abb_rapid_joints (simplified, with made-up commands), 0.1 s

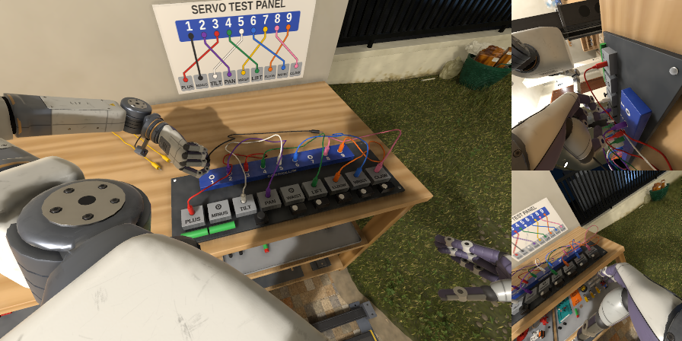R joints 14 67 -24 128 -91 40 -129, 426 -143 106, -21 82 -53, 98 15 -15, 96, tips 15 -12 123, 21 106 124, 4 106 125, -13 107 122, -28 104 102. L joints 66 110 -96 109 -14 70 -7, 332 392 97, 72 -54 -45, 59 81 -2, 1, tips 18 -35 107, 24 -56 108, 6 -45 63, -11 -43 56, -22 -42 51. Torso joints 617. Base. Head 40 50. Camera 109 50 524, 49 41 -77, 64 -77 0
T_ROB_R: MoveAbsJ [13.9,67.1,-24.5,127.6,-91.1,40.5,-129.3], v10, fine, tool0;
T_ROB_R: g_MoveTo 96.0;
T_ROB_R: Set_thumb [15.0,-12.1,123.1];
T_ROB_R: Set_index [21.1,105.7,124.2];
T_ROB_R: Set_middle [4.0,106.3,125.3];
T_ROB_R: Set_ring [-12.5,106.7,121.6];
T_ROB_R: Set_little [-28.1,104.4,102.2];
T_ROB_L: MoveAbsJ [66.0,109.5,-95.8,108.7,-14.0,69.8,-7.4], v10, fine, tool0;
T_ROB_L: g_MoveTo 0.7;
T_ROB_L: Set_thumb [18.2,-34.9,106.6];
T_ROB_L: Set_index [23.9,-56.3,108.1];
T_ROB_L: Set_middle [6.2,-44.8,62.8];
T_ROB_L: Set_ring [-10.5,-43.0,55.8];
T_ROB_L: Set_little [-22.0,-41.9,50.8];
Set_torso [616.5];
Set_base [0.0,0.0,0.0];
Set_head [39.9,50.1];

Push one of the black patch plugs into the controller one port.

T_ROB_R: MoveAbsJ [13.9,67.1,-24.5,127.6,-91.1,40.4,-129.4], v10, fine, tool0;
T_ROB_R: Set_thumb [14.9,-12.0,123.1];
T_ROB_L: MoveAbsJ [65.2,107.4,-98.8,107.0,-13.3,68.9,-11.8], v150, fine, tool0;
T_ROB_L: g_MoveTo 0.0;
T_ROB_L: Set_thumb [18.8,-40.3,103.3];
T_ROB_L: Set_index [20.0,-49.8,104.1];
T_ROB_L: Set_middle [6.2,-44.8,61.9];
T_ROB_L: Set_ring [-10.7,-43.1,55.6];
T_ROB_L: Set_little [-22.2,-41.8,51.3];
Set_base [0.1,-0.1,0.0];
Set_head [39.8,50.0];
